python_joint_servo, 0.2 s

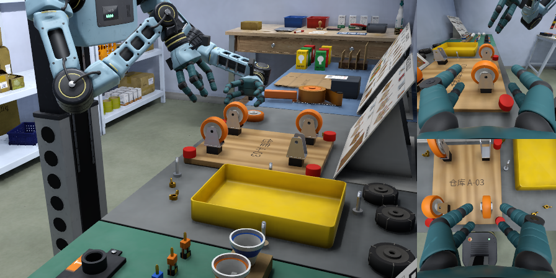R joints 24 22 -42 130 12 -108 140, 443 -101 1030, 51 0 -86, -1 -100 -1, 44, tips 19 -30 131, 19 30 131, -19 30 131, -19 -30 131. L joints 23 37 -32 68 128 -77 -13, 473 136 962, 1 -99 -14, -100 -1 0, 83, tips 19 49 131, 19 -50 131, -19 -50 131, -19 50 131. Torso joints 801. Base. Camera 908 -1180 1316, -36 87 -34, 92 38 -1
right.servo_j([0.411, 0.392, -0.732, 2.262, 0.213, -1.893, 2.442])
right.gripper.move(0.044)
right.move_thumb(0.019, -0.030, 0.131)
right.move_index(0.019, 0.030, 0.131)
right.move_middle(-0.019, 0.030, 0.131)
right.move_ring(-0.019, -0.030, 0.131)
left.servo_j([0.400, 0.640, -0.567, 1.191, 2.241, -1.351, -0.228])
left.gripper.move(0.083)
left.move_thumb(0.019, 0.049, 0.131)
left.move_index(0.019, -0.050, 0.131)
left.move_middle(-0.019, -0.050, 0.131)
left.move_ring(-0.019, 0.050, 0.131)
torso.move(0.801)
base.move(0.000, 0.000, 0.000)

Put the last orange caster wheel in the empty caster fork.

right.servo_j([0.414, 0.389, -0.732, 2.254, 0.213, -1.890, 2.441])
right.gripper.move(0.045)
left.servo_j([0.407, 0.635, -0.568, 1.177, 2.241, -1.357, -0.230])
left.move_thumb(0.019, 0.050, 0.131)
base.move(0.005, 0.000, 0.014)
